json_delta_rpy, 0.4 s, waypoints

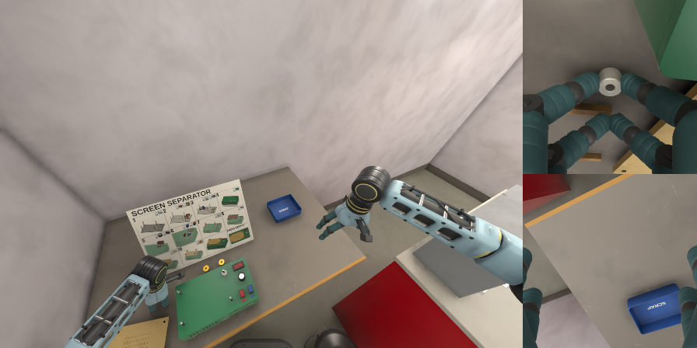R 418 -258 267, 0 0 -100, 0 100 0, 112, tips 19 -66 131, 19 66 131, -19 66 131, -19 -66 131. L 284 371 20, -14 23 -96, -86 -51 0, 12, tips 18 14 130, 19 -14 131, -19 -6 130, -19 6 130. Base. Head 0 43. Camera 135 0 785, 73 0 -68, 0 -100 0

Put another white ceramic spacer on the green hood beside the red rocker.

{"right": {"position": {"x": 0.2, "y": 0.3, "z": 0.0}, "thumb": {"thumb_x": 0.0, "thumb_y": 0.1, "thumb_z": 0.0}, "index": {"index_x": 0.0, "index_y": -0.1, "index_z": 0.1}, "middle": {"middle_x": 0.0, "middle_y": -0.2, "middle_z": 0.1}, "ring": {"ring_x": 0.0, "ring_y": 0.1, "ring_z": 0.1}}, "left": {"position": {"x": -0.2, "y": -0.2, "z": 5.6}, "rotation": {"roll": 0.0, "pitch": 0.1, "yaw": -0.1}, "grip": 0.00, "thumb": {"thumb_x": 0.0, "thumb_y": -3.1, "thumb_z": -1.0}, "index": {"index_x": 0.0, "index_y": 5.1, "index_z": -2.0}, "middle": {"middle_x": 0.0, "middle_y": 3.2, "middle_z": -2.0}, "ring": {"ring_x": 0.0, "ring_y": -3.2, "ring_z": -2.0}}}
